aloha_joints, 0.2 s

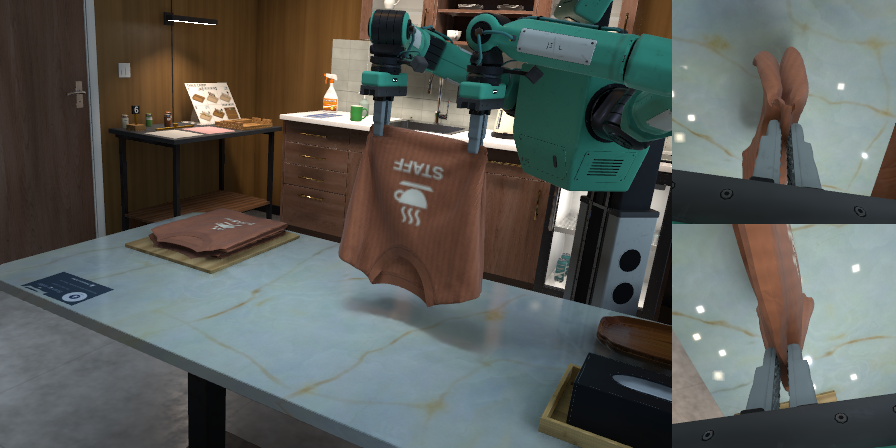R joints 108 -12 -95 50 -71 94 -68, 634 173 1181, 0 0 -100, 76 65 0, 8. L joints 122 65 -105 115 108 -97 0, 490 342 1177, 0 0 -100, 76 65 0, 7. Torso joints 679. Base. Camera 990 1399 1338, -21 -94 -28, -98 20 6
[2.138, 1.131, -1.838, 2.005, 1.883, -1.694, 0.002, 0.06, 1.884, -0.210, -1.660, 0.876, -1.244, 1.647, -1.192, 0.07, 0.679, 0.000, 0.000, 0.000]

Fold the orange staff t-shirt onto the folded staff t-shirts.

[2.136, 1.123, -1.839, 2.001, 1.884, -1.694, 0.004, 0.06, 1.883, -0.206, -1.660, 0.876, -1.244, 1.646, -1.196, 0.04, 0.679, 0.006, -0.010, 0.009]
